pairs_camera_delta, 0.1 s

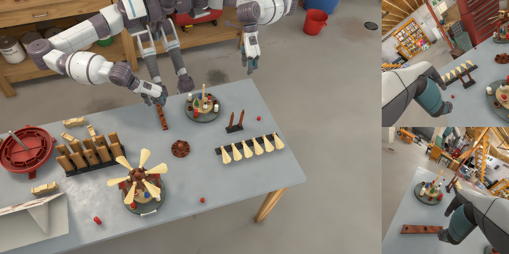R -173 -116 1454, 6 55 83, 99 8 -12, 25, tips 21 26 153, 22 90 155, 8 54 92. L 271 -287 1420, 1 60 80, -29 -77 57, 22, tips 21 -28 153, 22 -87 154, 9 -54 93. Base. Camera 1299, 0 -55 -83

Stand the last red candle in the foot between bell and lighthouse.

R: position x=-46 y=+31 z=-36 rotation rx=+0.0 ry=+4.0 rz=+6.9 grip=+1 thumb thumb_x=+0 thumb_y=+0 thumb_z=-1 index index_x=+0 index_y=-1 index_z=+0 middle middle_x=+0 middle_y=+0 middle_z=+0 | L: position x=+0 y=+0 z=+0 rotation rx=+0.1 ry=+0.1 rz=-0.1 grip=-1 thumb thumb_x=+0 thumb_y=+0 thumb_z=+0 index index_x=+0 index_y=+0 index_z=+0 middle middle_x=+0 middle_y=+0 middle_z=+0 | base forward=+0 left=+0 turn_left=+0.0
